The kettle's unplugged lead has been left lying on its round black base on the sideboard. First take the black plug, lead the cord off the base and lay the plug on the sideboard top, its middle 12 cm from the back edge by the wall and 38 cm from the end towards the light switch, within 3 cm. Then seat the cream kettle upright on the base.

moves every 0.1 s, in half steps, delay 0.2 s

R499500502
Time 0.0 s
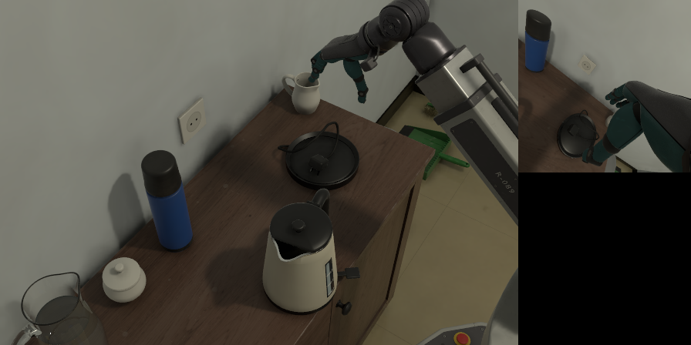C549 R532707492500600500419499559093t515490622i521603619m504605623r487605619l472601598e572672464

hold
Ri501500500r500493502l500498501
Ri502500500m501500500r500464501l501481507
Rm502500500r501442485l504457503
Rm502500500r503440464l509440481
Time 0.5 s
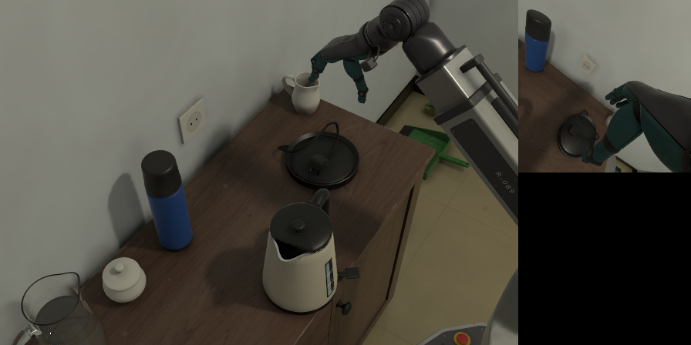C549 R532707492500600500419499559093t515490622i521603619m504605623r487604620l472601599e572672464

Ri501500500r504464462l509453467
Rr503486473
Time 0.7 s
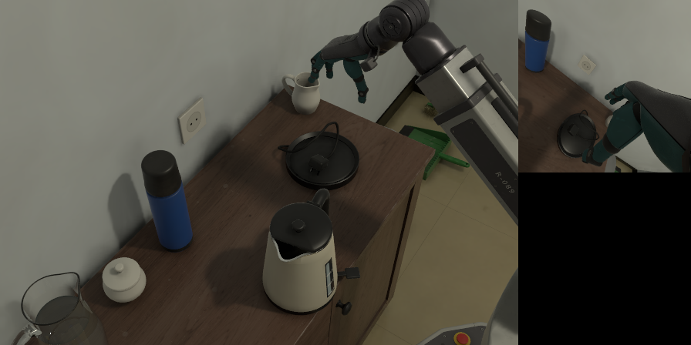C549 R532707492500600500419499559093t515490622i523603619m505605623r487568620l473580605e572672464

Rr501497492l502496488
Rr500499497l502499498
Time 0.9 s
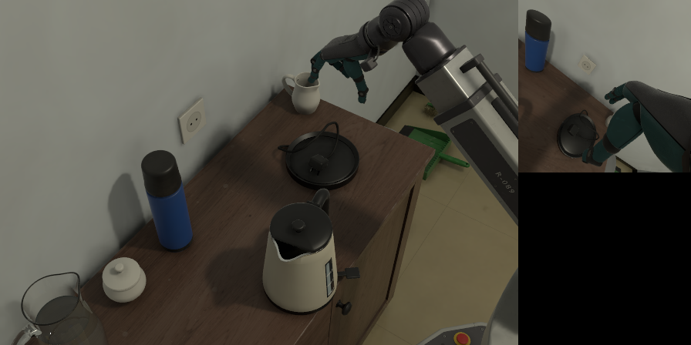C549 R532707492500600500419499559093t515490622i523603619m506605623r490535591l479539587e572672464

R498512503r500499497l501499498
R496528507498500499500r500499496
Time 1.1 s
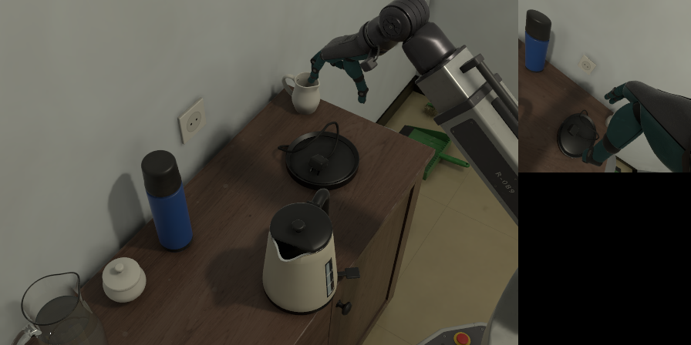C549 R532707492500600500419499559093t515490622i524603619m506605623r491532581l481533574e572672464

R493556512498500496500r500499498
R488582519496498495500r500500498l501500499
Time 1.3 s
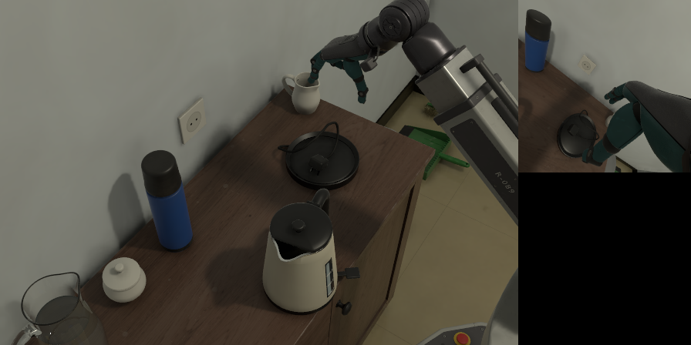C549 R532708492500600500419499559093t515490622i524603619m506605623r491532581l481533573e572673464

R487600520495498492500r500500499l501500499
R486604522495498492500
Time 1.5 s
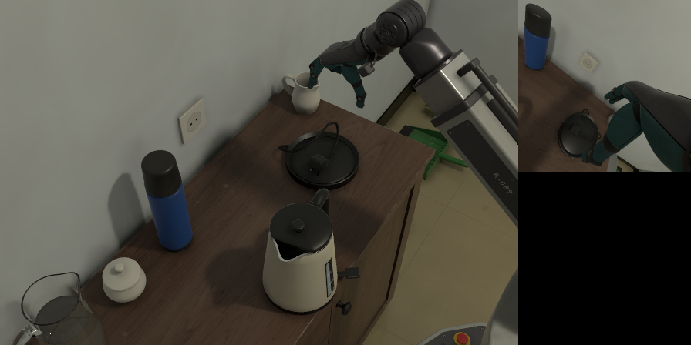C549 R531713493501600500419501559093t515490622i524603619m506605623r491531579l481532572e571677465

R487606520494498494500
R487606520494498494500
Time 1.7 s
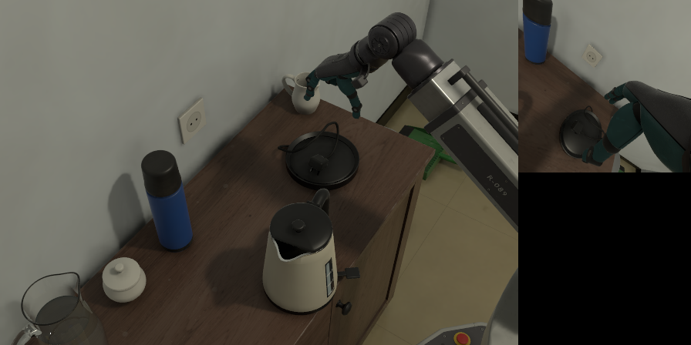C549 R530724495503600498419504558093t515490622i524603619m506605623r491531578l482532571e569684468

R487604520495500492500t500504500i500497501m500496500
R486598519497500493500t500507500i500494502m500493500
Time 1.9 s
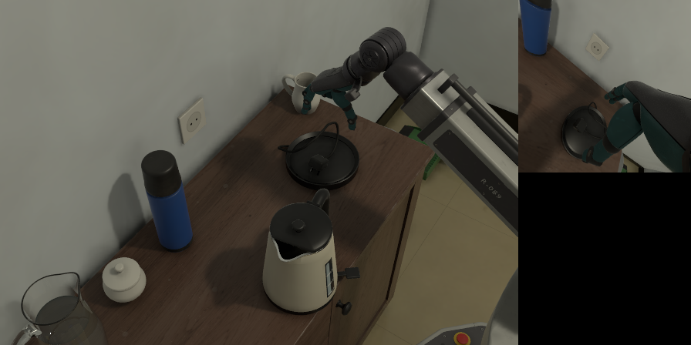C549 R529732496506600496418507557093t515490622i524603619m506605623r491531578l482532571e567693470

R488582516498498496500t500510500i500491503m500490500
R494556510497498498500t500511500i500492502m500489500
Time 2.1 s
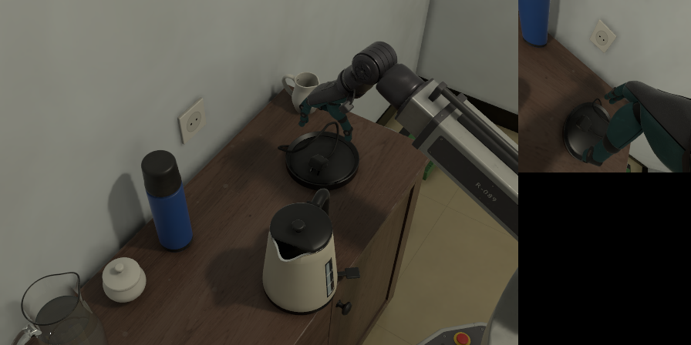C549 R527746498509599494418511557093t515491622i524603619m506604623r491531578l482532571e565701473

R499530506498500499500t500511500i500491502m500489500
R498512503t500511500i500491501m500489500
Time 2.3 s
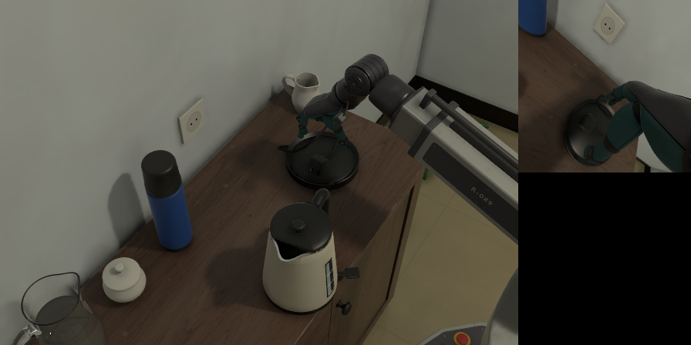C549 R526755500511599493418513556086t515497622i524597621m506598623r491531578l482532571e563708474

Rt500509500i500492501m500495500
Ri500495500m500495500
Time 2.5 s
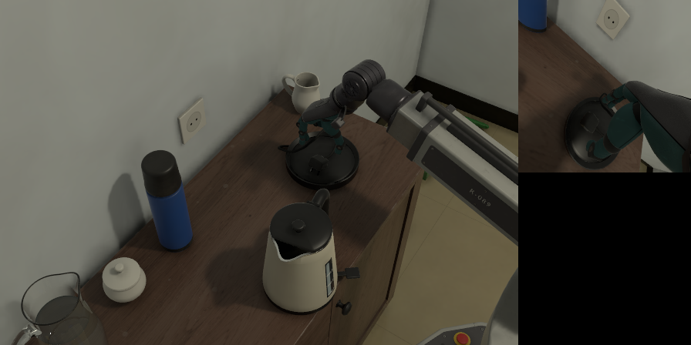C549 R526758501511599492418514556073t515504622i524592622m506591623r491531578l482532571e563711475

Rt500499500i500496500
Rt500499500
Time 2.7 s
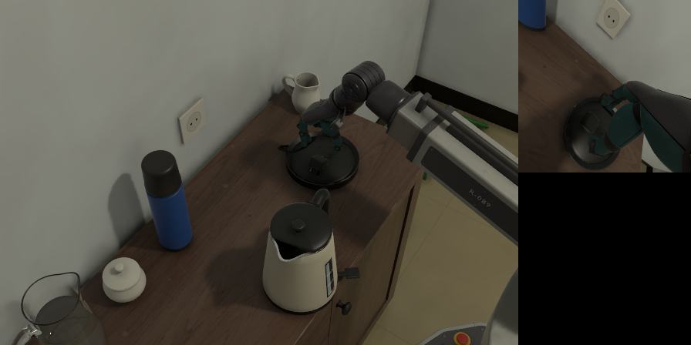C549 R526759501511599492418514556060t515510622i524586623m506585623r491531578l482532571e563711475

Rt500501500
Rt500504499i500497500m500497499r500500499
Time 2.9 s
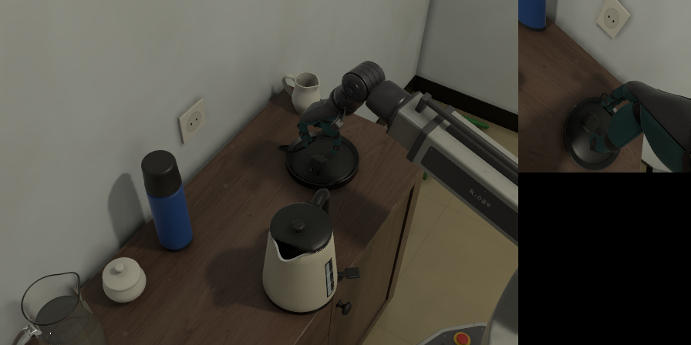C549 R526759501511599492418514556056t515512622i524583623m506583623r491531578l482532571e563711475

Rt500501500i500499500m500499500
Ri500501500e499500502
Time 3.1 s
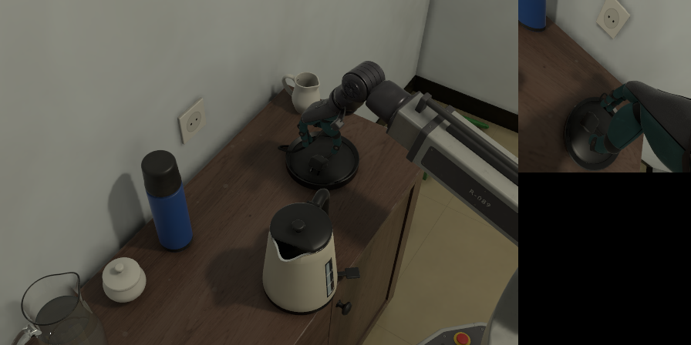C549 R526759501511599492418514556057t515511622i524582623m506583623r491531578l482532571e563711475

R501502503t500499500i500501500m500501500
Re500498500
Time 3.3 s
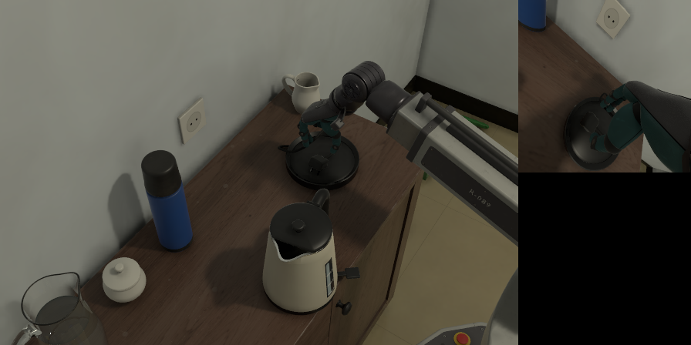C549 R526759501511599492418514556052t515514622i524581623m506581623r491531578l482532571e563711475

Re500498500
Re499494497
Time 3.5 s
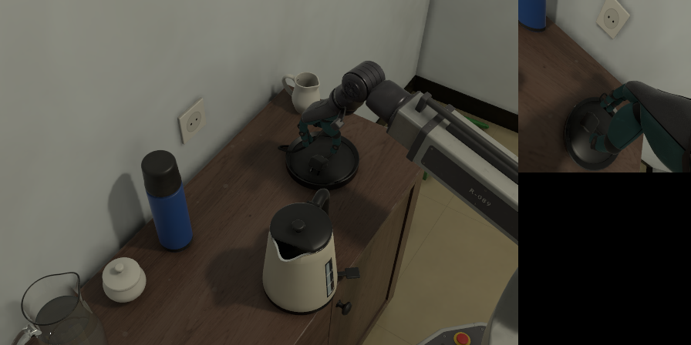C549 R526759501511599492418514556054t515513622i524582623m506582623r491531578l482532571e563711475

Re499496497
Re499494497
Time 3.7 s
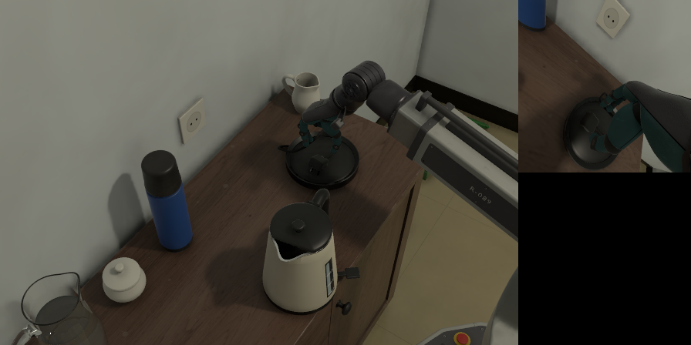C549 R526759501511599492418514556054t515513622i524582623m506582623r491531578l482532571e563710475

R500502500e499496497
Re501492498
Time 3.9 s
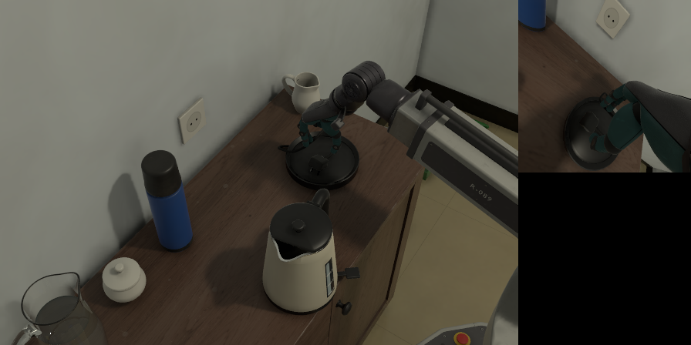C549 R526759501511599492418514556054t515513622i524582623m506582623r491531578l482532571e563710475

Re500492500
R499502502e500492500
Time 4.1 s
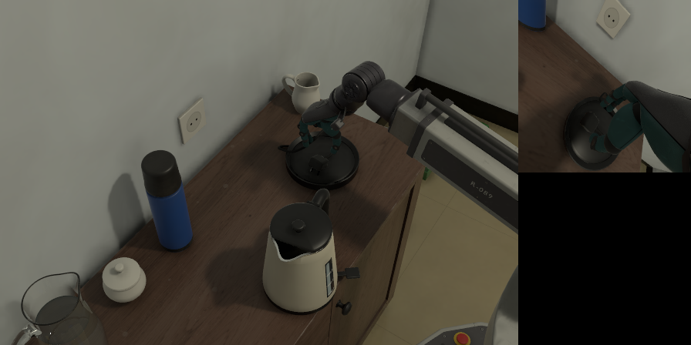C549 R526759501511599492418514556054t515513622i524582623m506582623r491531578l482532571e563709475

Re500492500
Re500492500
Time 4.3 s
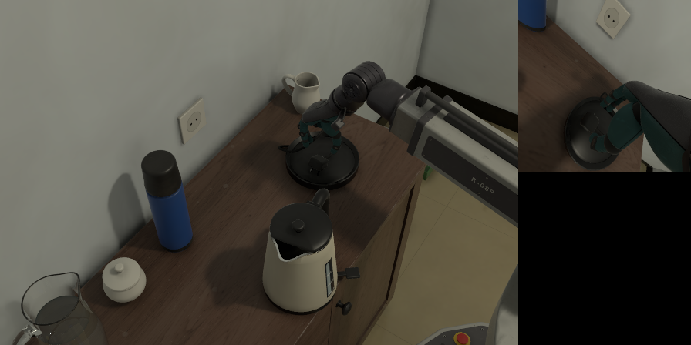C549 R526759501511599492418514556054t515513622i524582623m506582623r491531578l482532571e563708475

Re500492500
Re500490500
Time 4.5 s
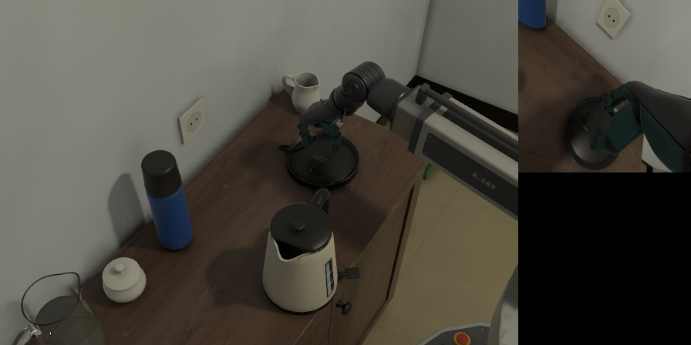C549 R526759501511599492418514556054t515513622i524582623m506582623r491531578l482532571e563707475

Re500490500
Re500490500
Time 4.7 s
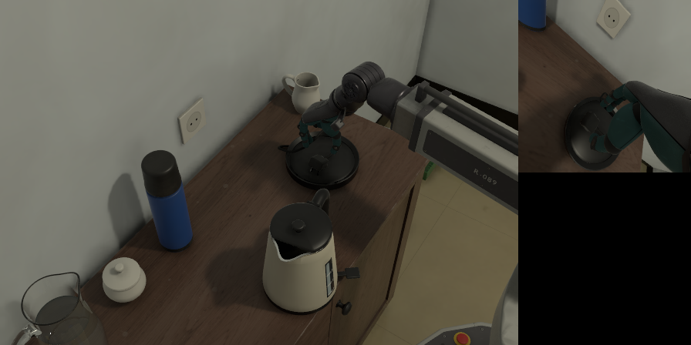C549 R526759501511599492418514556054t515513622i524582623m506582623r491531578l482532571e563707475

Re500490500
Re500492500
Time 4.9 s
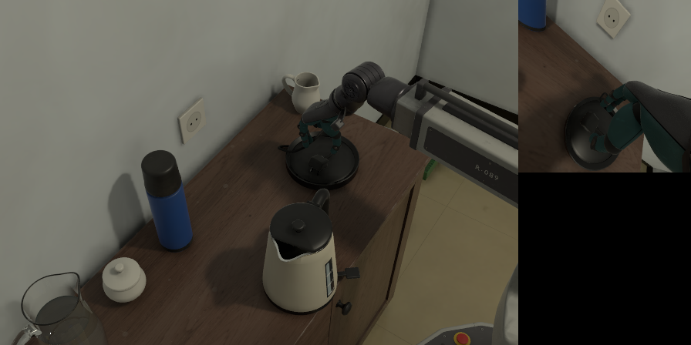C549 R526759501511599492418514556054t515513622i524582623m506582623r491531578l482532571e563706475

R500498500e500492500
Re500492500
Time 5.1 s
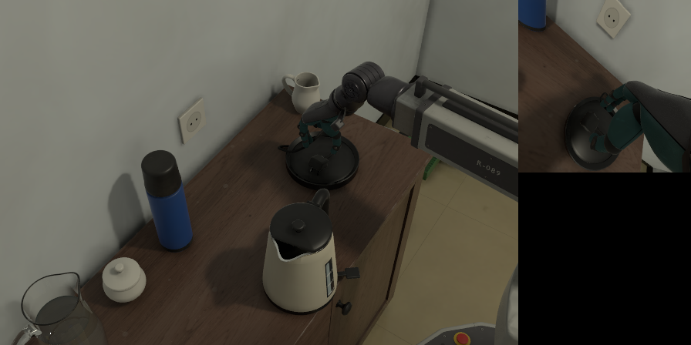C549 R526759501511599492418514556054t515513622i524582623m506582623r491531578l482532571e563705475

Re500492500
Re499492502
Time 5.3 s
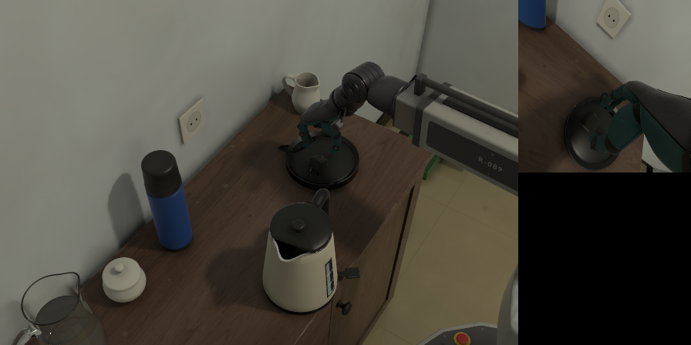C549 R526759501511599492418514556054t515513622i524582623m506582623r491531578l482532571e563704475

Re499494502
Re499494502
